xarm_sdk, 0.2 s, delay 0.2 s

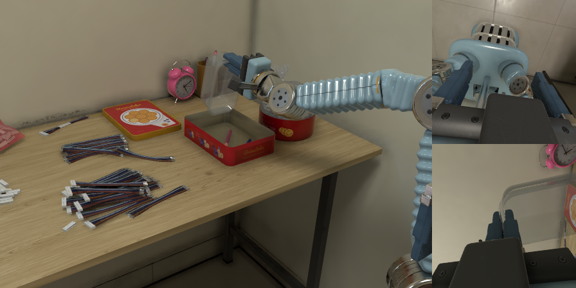R 73 -805 220, 0 -99 15, 0 -15 -99, 6. L 307 -58 223, 0 0 -100, 0 -100 0, 94. Camera 749 100 566, -52 -73 -46, -82 57 3
right.set_servo_cartesian([72.6, -804.6, 219.9, -81.2, -0.1, -179.8])
right.set_gripper_position(57)
left.set_servo_cartesian([307.4, -58.3, 223.1, -180.0, 0.0, 0.0])
left.set_gripper_position(850)

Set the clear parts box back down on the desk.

right.set_servo_cartesian([71.7, -811.0, 221.0, -83.7, 0.2, -180.1])
right.set_gripper_position(0)
left.set_servo_cartesian([307.3, -58.1, 223.2, -180.0, 0.0, 0.0])
